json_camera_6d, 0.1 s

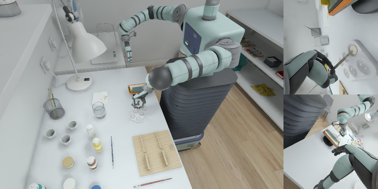R -93 -269 1104, -4 68 73, 22 72 -66, 81, tips 13 -16 101, 18 94 102, 3 95 103. L -21 86 872, 0 100 4, 100 0 5, 0, tips 15 -30 90, 17 -44 91, 5 -38 54. Base. Camera 756, 4 -68 -73
{"right": {"position": [-0.093, -0.269, 1.104], "rotation": [0.976, -0.134, 0.174, 0.216, 0.720, -0.660], "gripper": 0.081, "thumb": [0.013, -0.016, 0.101], "index": [0.018, 0.094, 0.102], "middle": [0.003, 0.095, 0.103]}, "left": {"position": [-0.021, 0.086, 0.872], "rotation": [-0.047, -0.038, 0.998, 0.999, -0.003, 0.047], "gripper": 0.000, "thumb": [0.015, -0.030, 0.090], "index": [0.017, -0.044, 0.091], "middle": [0.005, -0.038, 0.054]}, "base": [0.000, 0.000, 0.000]}

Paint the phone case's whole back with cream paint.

{"right": {"position": [-0.093, -0.269, 1.104], "rotation": [0.976, -0.134, 0.173, 0.216, 0.720, -0.659], "gripper": 0.081, "thumb": [0.013, -0.016, 0.101], "index": [0.018, 0.095, 0.102], "middle": [0.003, 0.095, 0.103]}, "left": {"position": [-0.020, 0.088, 0.869], "rotation": [-0.047, -0.040, 0.998, 0.999, -0.003, 0.046], "gripper": 0.000, "thumb": [0.016, -0.033, 0.089], "index": [0.017, -0.041, 0.088], "middle": [0.005, -0.038, 0.054]}, "base": [0.000, 0.000, 0.000]}
